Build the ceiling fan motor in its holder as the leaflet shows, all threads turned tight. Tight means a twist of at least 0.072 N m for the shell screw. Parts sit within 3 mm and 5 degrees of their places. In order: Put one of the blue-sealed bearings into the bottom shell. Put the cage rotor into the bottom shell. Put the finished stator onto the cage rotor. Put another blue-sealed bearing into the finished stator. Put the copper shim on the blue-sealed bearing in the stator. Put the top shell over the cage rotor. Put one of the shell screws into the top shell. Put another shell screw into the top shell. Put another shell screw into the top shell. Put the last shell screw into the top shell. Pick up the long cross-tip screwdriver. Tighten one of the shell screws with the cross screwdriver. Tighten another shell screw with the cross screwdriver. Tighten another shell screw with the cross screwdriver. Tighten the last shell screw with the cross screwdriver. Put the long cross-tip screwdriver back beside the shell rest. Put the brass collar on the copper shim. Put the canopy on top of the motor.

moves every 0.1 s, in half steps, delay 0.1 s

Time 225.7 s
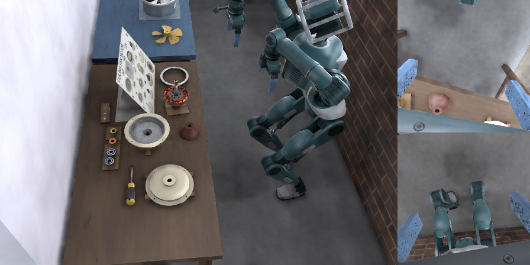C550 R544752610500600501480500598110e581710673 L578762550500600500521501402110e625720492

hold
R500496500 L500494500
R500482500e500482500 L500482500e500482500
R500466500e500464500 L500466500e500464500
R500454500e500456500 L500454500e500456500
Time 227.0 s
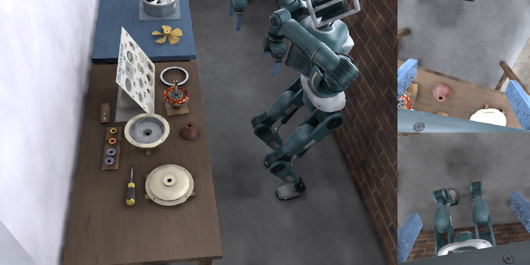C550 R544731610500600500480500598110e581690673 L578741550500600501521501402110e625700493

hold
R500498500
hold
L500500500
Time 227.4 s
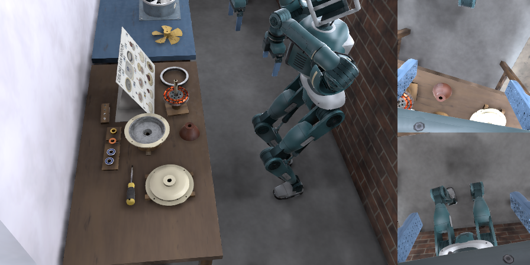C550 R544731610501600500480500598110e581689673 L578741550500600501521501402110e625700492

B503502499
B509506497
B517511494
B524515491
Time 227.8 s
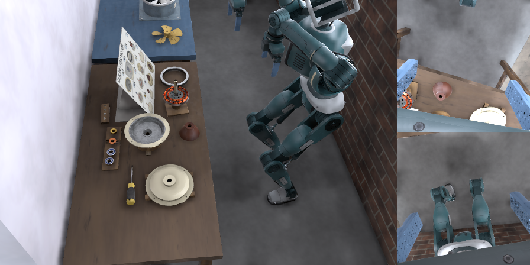C550 R542731608500600500481500598110e580689672 L575741549500600500521500402110e623700491

B531519489
B537523487
B542526485
B546529483
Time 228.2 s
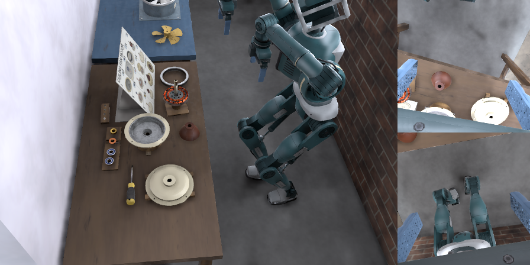C550 R530731600500600500484500599110e571689664 L561741540500600500517500401110e608700481

B550531482
B554533480
B556534480
B557535479
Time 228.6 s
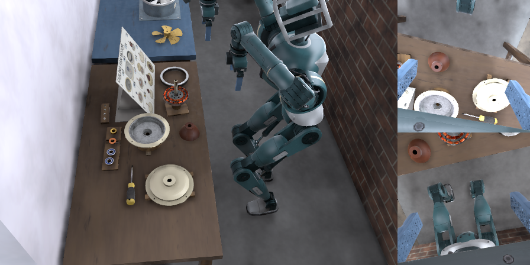C550 R510731589500600500490500599110e556689650 L537741526500600500511500401110e582700466

B558536479
B557536479
B556534480
B553533481
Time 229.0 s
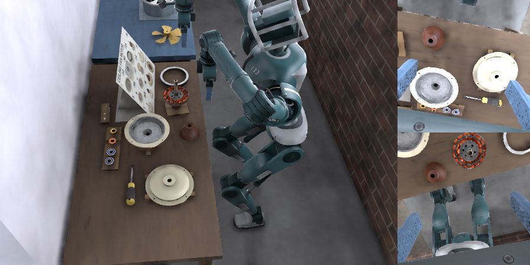C550 R490731579501600500496500600110e537689636 L514742515500600501506501400110e552700450

B550531482
B546528483
B542525485
B536523487
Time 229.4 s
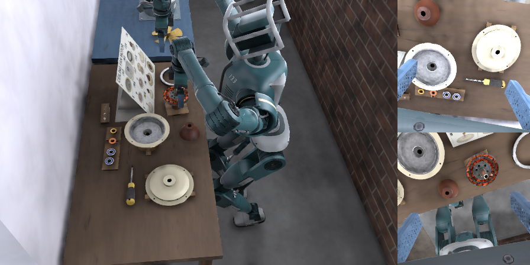C550 R467731569501600500502500600110e519689624 L487742503500600501499501400110e524700438

B529519489
B523515492
B516510494
B509506496
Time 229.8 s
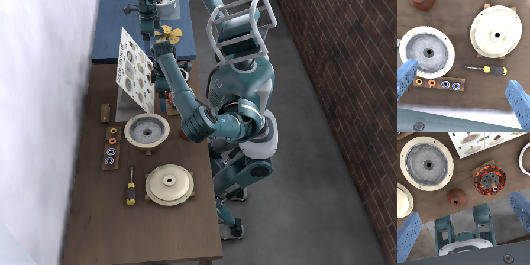C550 R456731564501600500505500600110e508689617 L473742498500600501496501400110e506700431

hold
hold
hold
hold
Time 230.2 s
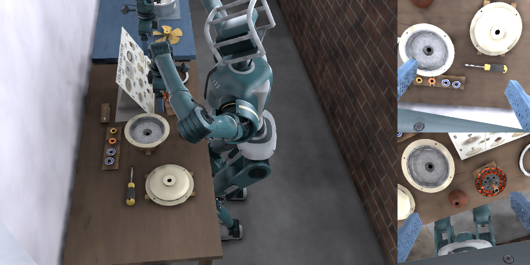C550 R455731564501600500505500600110e507689616 L472741498500600501496501400110e503700430

hold
L492510501500496500500
L481524500500492500500
L466546499500484500500
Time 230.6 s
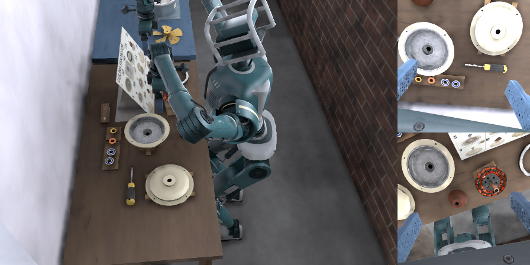C550 R455731564501600500505500600110e507689616 L471743498500600500498500400110e503700430

L451564500500478500460
L443576500500474500460e472516510
L439580502502472499460e468516513
L437582502502470499460e465520514
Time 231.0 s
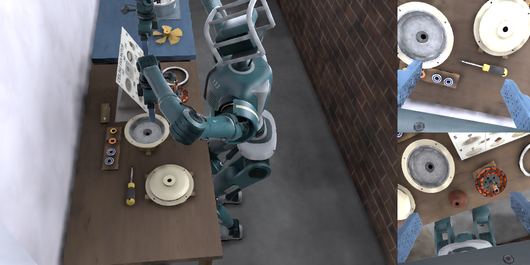C550 R455731564501600500505500600110e507689616 L460758498500600500515500401094e497703431

L437582500500470500464e461522517
L437582500501470502500e460524520
L437582500501472502500e460526524
L437582500500472500500
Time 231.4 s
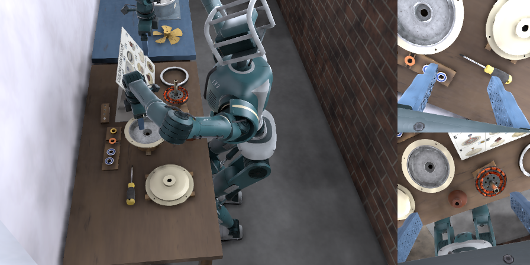C550 R455731564501600500505500600110e507689616 L447774497500600500535500406063e489708435

L437582500500470500500
L437582500501470502500
L437582500501470502500e456556521
L437584500500470500500
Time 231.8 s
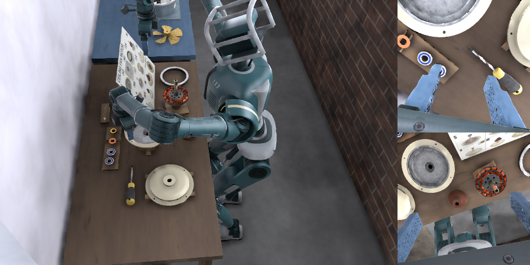C550 R455731564501600500505500600110e507689616 L432795497500600500557500418054e479716441

L437584500500472500500
L435582501501472502500
L437582500501470502500e465570533
L443582500500472500500e470574531
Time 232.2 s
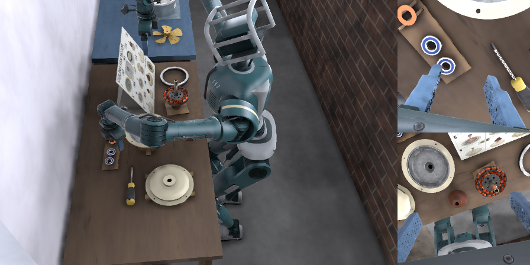C550 R455731564501600500505500600110e507689616 L418813496500600500573499432054e470729448

L451576500500478500500
L466556501501486502500
L484536501501492502500
L494516500
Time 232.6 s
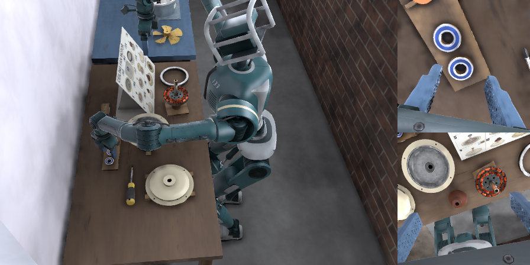C550 R454731564501600500505500600110e507689616 L409828496501600500582499443054e465743454

L498504501
hold
hold
L496510495
L493522492
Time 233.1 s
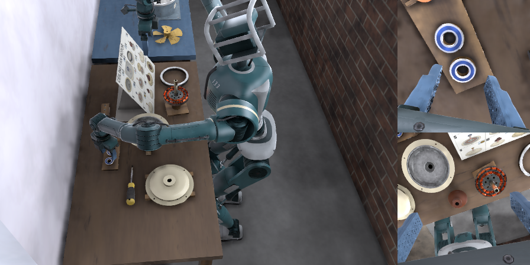C550 R455731564501600500505500600110e507689616 L409829496500600500583500444054e464744455

L495532491
L496534493
L499530496
L500522500
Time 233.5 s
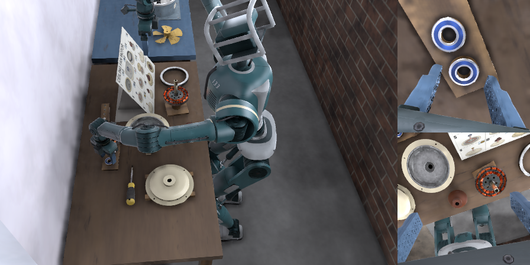C550 R455731564501600500505500600110e507689616 L407835494500600500583500444054e464749456

L500514500
hold
hold
hold
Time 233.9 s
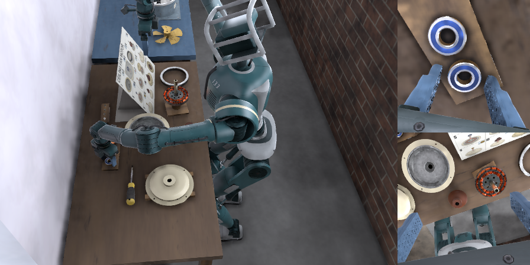C550 R455731564501600500505500600110e507689616 L407839494500600500583500444054e464751456

L500500500500500500460
L500500500500500500460
L500500500500500500460
L500500500500500500460
L500500500500500500490
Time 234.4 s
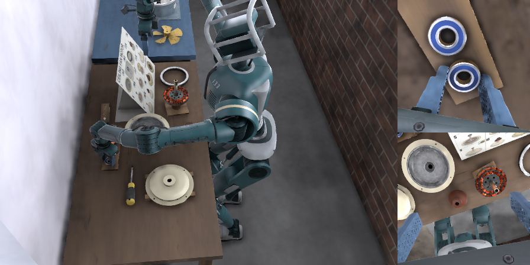C550 R455731564501600500505500600110e507689616 L407839494500600500583500444039e464751456

L500500500500500500490
L500500500500500500490
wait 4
L501486502
L504468505
L517444513
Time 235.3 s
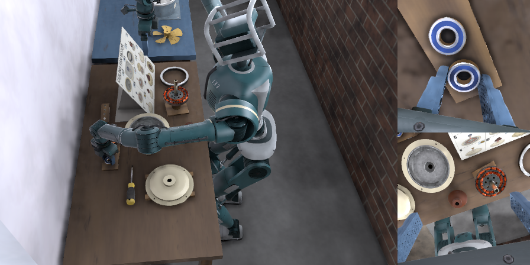C550 R454731564501600500505500600110e507689616 L408837495500600500583500444038e464750456

L532428525
L544422538e511436490
L558428546
L567440554
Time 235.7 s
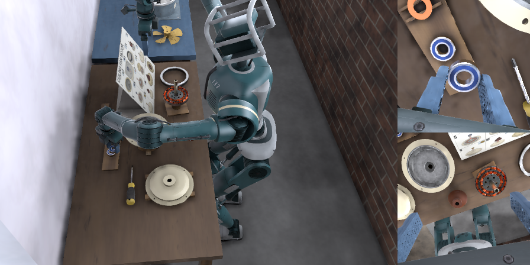C550 R455731564501600500505500600110e507689616 L415821501500600500583500444038e465739453

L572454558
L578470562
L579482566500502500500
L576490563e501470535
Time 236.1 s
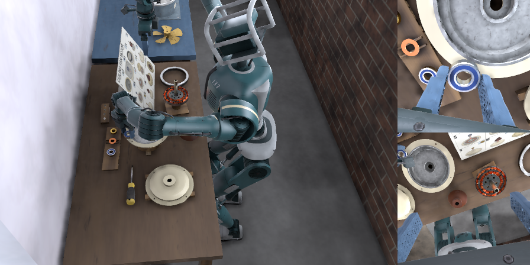C550 R455731564501600500505500600110e507689616 L429813513500600500583500444038e468729454

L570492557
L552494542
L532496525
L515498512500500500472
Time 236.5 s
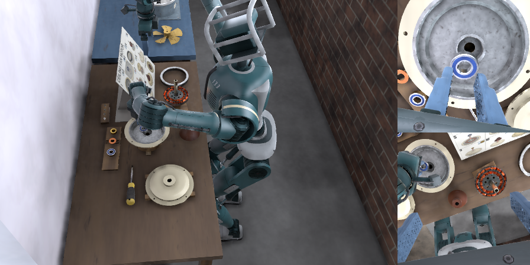C550 R455731564501600500505500600110e507689616 L444811525499600500583500444027e468724461

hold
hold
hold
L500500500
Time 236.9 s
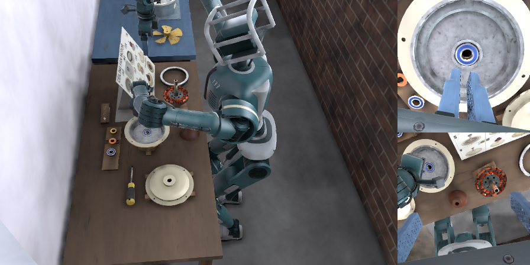C550 R455731564501600500505500600110e507689616 L446811527499600500583500444005e468723463

L500500500500500500508
L503510501
L505524503
L508540504
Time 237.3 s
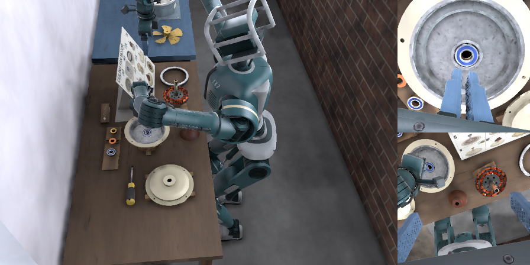C550 R455731564501600500505500600110e507689616 L446813527499600500583500444008e468723463

L508550504
L506548504
L503538503
L500526500
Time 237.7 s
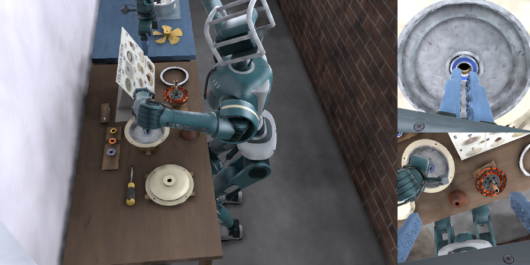C550 R455731564501600500505500600110e507689616 L447823528499600500582500443008e465728465

L500510500
hold
hold
hold
L500502500501500497500
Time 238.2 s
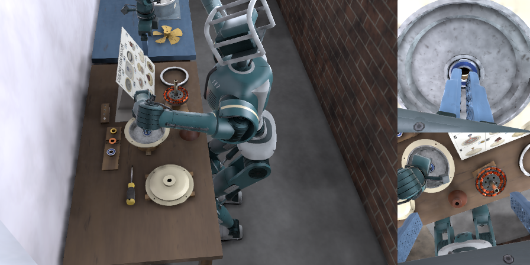C550 R455731564501600500505500600110e507689616 L448825528499600500583501443008e465730466

L500508500
L500512500
L500512500
L500510500
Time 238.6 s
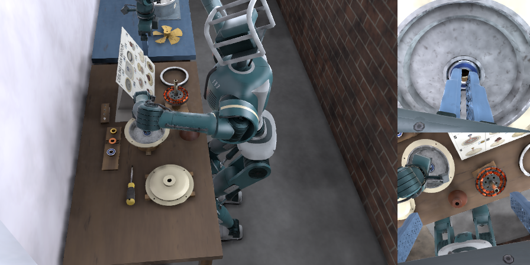C550 R455731564501600500505500600110e507689616 L448826528500600500582500443008e464732466

L500500500
hold
hold
hold
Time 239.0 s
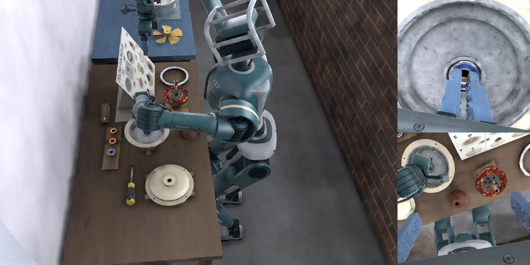C550 R454731564501600500505500600110e507689616 L447827528500600500582500443008e464732466

hold
hold
R501510508500502500500 L500488500
R501524516500506500500 L499470498
R503546533500514500500 L502448493
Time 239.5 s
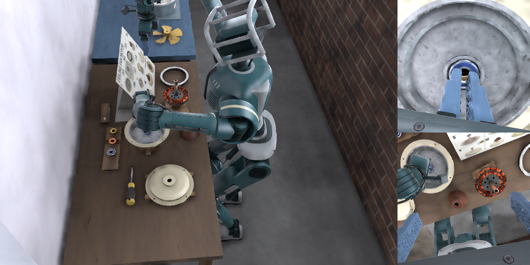C550 R455732565501600500507500600110e507689617 L448825528500600500583500444008e464731466

R503564546500518500460e500528555 L504434482
R503576554500520500460 L509438457
R505582558500522500460e503542565 L515450432
R505584558500524500460e503550565 L519460413498500501500
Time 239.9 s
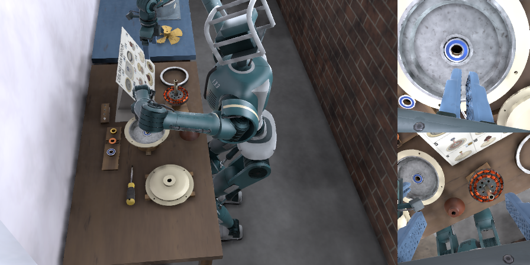C550 R455747576501600501520499598094e507694627 L449812521500600501583500444008e468724458

R505582558500524500460 L522466408
R505582559500524500460e508548556 L521468406e552482411
R505582558500522500463e508556556 L521468404e558492409
R503582558500522500500e508562554 L523468406e564518402
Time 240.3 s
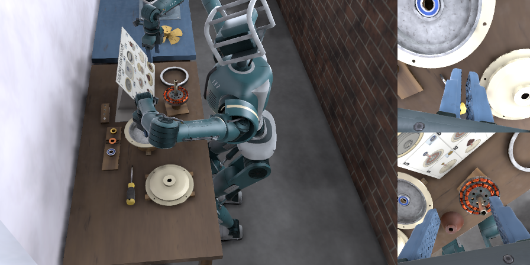C550 R456764587501600500536500593062e508705641 L454804503500600500583500444008e479719439

R503584560500524500500e511568551 L522468404
R505584559501524502500e513572551 L520468404498500501500e576536411
R505582559501522502500e517568545 L520468404e579546416
R505582558500522500500e522566539 L520470403
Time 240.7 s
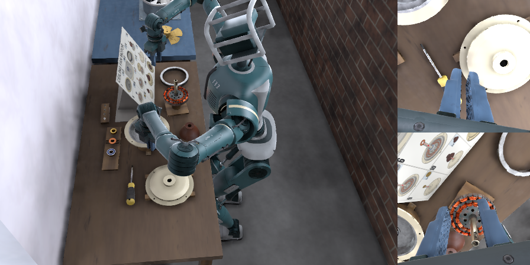C550 R457785601500600500554500584034e510720652 L460796480500600501583500444008e495724418

R505582558500522500500e524562532 L520470404
R503584558500524500500e524562528 L521470411
R503584560500524500500e527554525 L519472418
R505582559500522500500e528548520 L513480439
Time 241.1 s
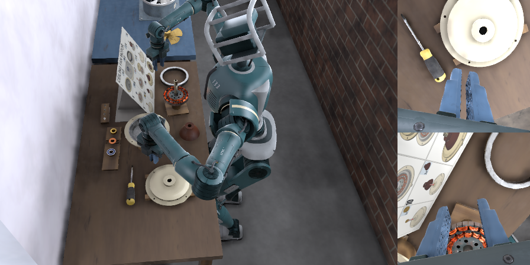C550 R458803614500600500568500573034e515734660 L465789460500600501583500444008e513735404

R505582558501522502500e524546515 L506488462
R503582552501520502500 L502496482
R502574544500516500500 L500498494498500501500
R501554529502512499500 L499500498
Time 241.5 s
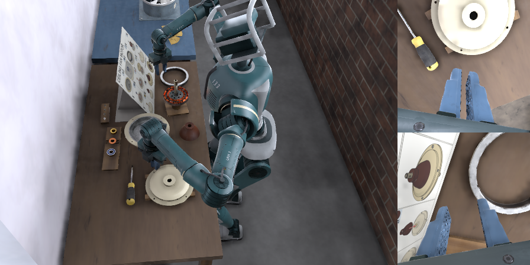C550 R459820625500600500578500563034e520744664 L466787453501600501583500444008e521740401

R500534513e501518502
R499516504
R501506502
hold
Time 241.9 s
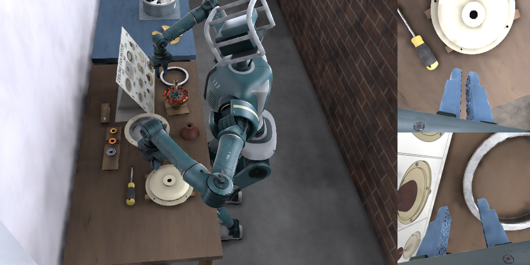C550 R459828629500600500581499559034e521748664 L466787453500600500582500443008e521740401

hold
R504512501498502501500
R507524502
R508534504
R505538503
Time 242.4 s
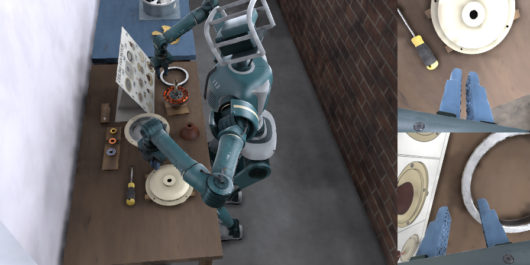C550 R460831630500600500581500558034e521749664 L466787453500600500582500443008e521740401

R503538501
R500534500
R500530500
R500524500
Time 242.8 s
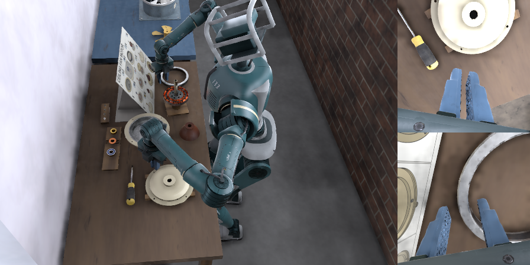C550 R461839630500600500581500558034e519751664 L466787453500600500582500443008e521740401

R500514500
hold
hold
hold
R500500500500500500465
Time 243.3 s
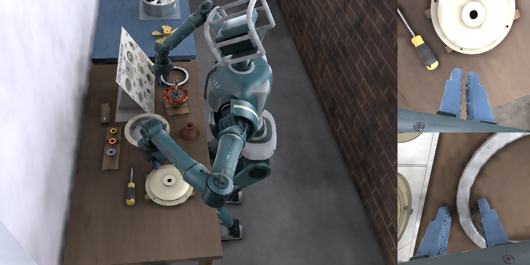C550 R461843630500600500581500558034e518751663 L466787453500600500582500443008e521740401

hold
hold
hold
R499500498
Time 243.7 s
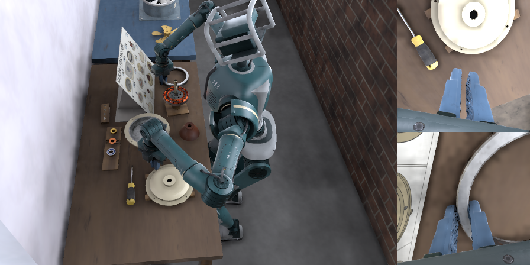C550 R461843630500600500581500558012e518751663 L466787453500600500582500443008e521740401

hold
hold
hold
R500488500495500510500
R503474501487500519500
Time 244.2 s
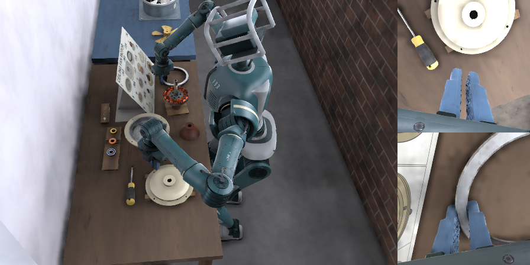C550 R461842630500600500581500559012e518751663 L466787453500600500582500443008e521740401

R506460504480502528500
R509450508477502533500
R512448511476500536500
R515448512474500536500
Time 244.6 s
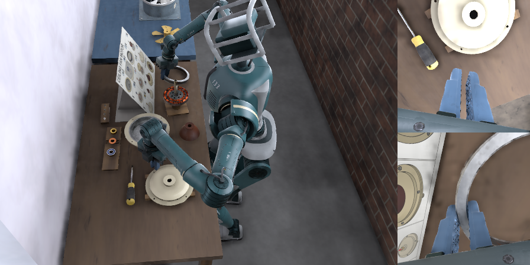C550 R462833631479597485578526556012e535752667 L466787453500600500582500443008e521740401

R517452513475500534500
R515456512479500530500
R511462507486500520500
R501462497494500508500
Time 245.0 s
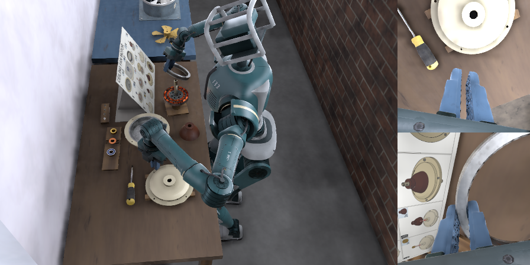C550 R466823633458585469569552550012e558756666 L466787453500600500582500443008e521740401

R489448480
R478432461502500499500
R468434443
R460442431
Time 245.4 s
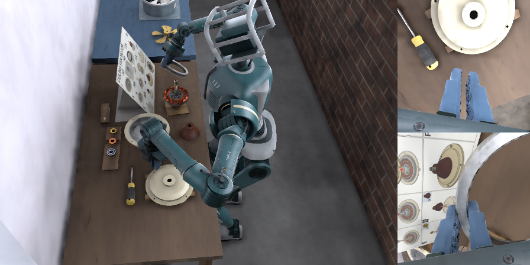C550 R462812627455583468568555549012e559756666 L466787453500600500582500443008e521740401

R458446426
R462444424
R465446421
R467452420e417468492
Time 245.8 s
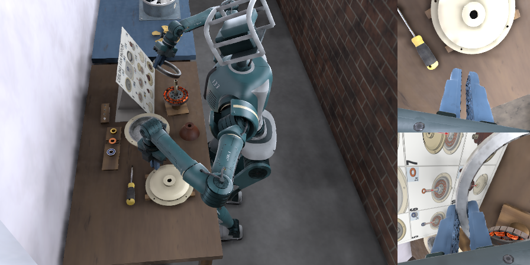C550 R454800611455584468568555549012e544752668 L466787453500600500582500443008e521740401

R467458416499500498500e411460488
R469462415e409462480
R472466412e408462472
R474466410e410458465
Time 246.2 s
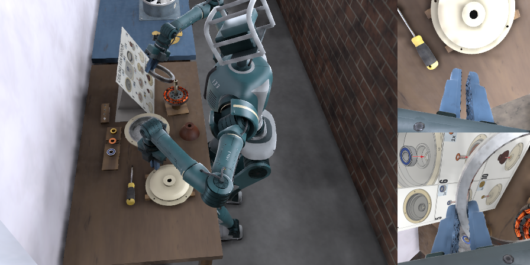C550 R446792592456584468568555548012e525745665 L466787453500600500582500443008e521740401

R476466409e412462458
R480468410500498500500e418464452
R484468408e421460442
R484468408e426460438
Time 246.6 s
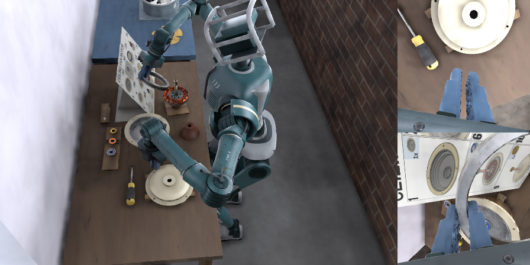C550 R442786574455583468568555548012e506737656 L466787453500600500582500443008e521740401

R490472406e430464431
R491476406e435468427
R494488407e440472421
R496506406e442486421
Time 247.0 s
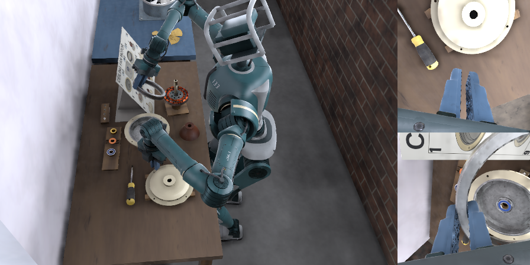C550 R438781550455583468568555548012e490729641 L466787453500600500582500443008e521740401

R500528411e446498421
R502544417e451508424
R503554427501500497500e457520428
R504556435e463526434
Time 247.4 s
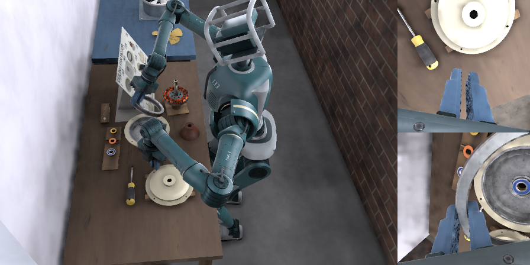C550 R438788531454583467567556548012e478728623 L466787453500600500582500443008e521740401

R506544454e476520453
R504526475e488508470
R502512493
R502502499
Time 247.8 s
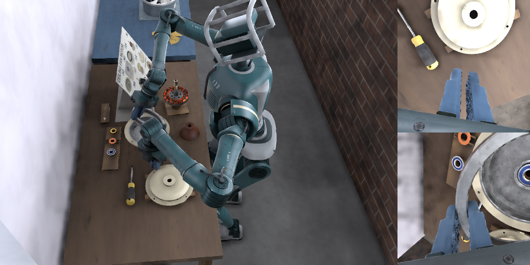C550 R438797522455583468568556548012e472733612 L466787453500600500582500443008e521740401

hold
hold
R500506500506500492500
R497518499509500484500
R494530496513500481500
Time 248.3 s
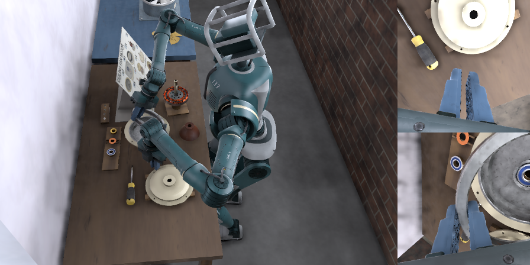C550 R438798522456584469569554549012e472733611 L466787453500600500582500443008e521740401

R494538496516500478500
R494536496514500478500
R495530497513500481500
R497530497513500481500
